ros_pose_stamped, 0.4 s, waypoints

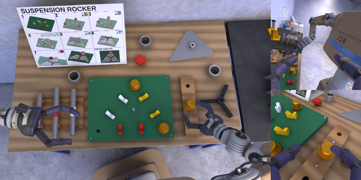R 299 -348 99, 77 26 -59, 32 -95 0, 58, tips 0 -38 146, 0 37 146. L 346 83 395, -49 -87 -7, -83 45 33, 72, tips 0 45 146, 0 -44 147. Base. Camera 175 -52 1159, 26 -10 -96, -36 -93 0
right_pose: {position: {x: 0.2989, y: -0.3482, z: 0.0990}, orientation: {x: -0.880, y: -0.142, z: -0.446, w: 0.073}}
right_gripper: {position: 0.0582}
right_thumb: {thumb_x: 0.0000, thumb_y: -0.0375, thumb_z: 0.1456}
right_index: {index_x: 0.0000, index_y: 0.0373, index_z: 0.1464}
left_pose: {position: {x: 0.3464, y: 0.0831, z: 0.3945}, orientation: {x: 0.468, y: -0.562, z: 0.239, w: 0.639}}
left_gripper: {position: 0.0723}
left_thumb: {thumb_x: 0.0000, thumb_y: 0.0450, thumb_z: 0.1462}
left_index: {index_x: 0.0000, index_y: -0.0439, index_z: 0.1467}
base: {forward: 0.0000, left: 0.0000, turn_left: 0.000}

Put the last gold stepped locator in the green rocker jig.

right_pose: {position: {x: 0.3038, y: -0.3768, z: 0.0994}, orientation: {x: -0.883, y: -0.090, z: -0.459, w: 0.046}}
right_gripper: {position: 0.0585}
right_thumb: {thumb_x: 0.0000, thumb_y: -0.0377, thumb_z: 0.1457}
right_index: {index_x: 0.0000, index_y: 0.0375, index_z: 0.1465}
left_pose: {position: {x: 0.3462, y: 0.0829, z: 0.3946}, orientation: {x: 0.468, y: -0.562, z: 0.240, w: 0.638}}
left_gripper: {position: 0.0738}
left_thumb: {thumb_x: 0.0000, thumb_y: 0.0458, thumb_z: 0.1455}
left_index: {index_x: 0.0000, index_y: -0.0443, index_z: 0.1468}
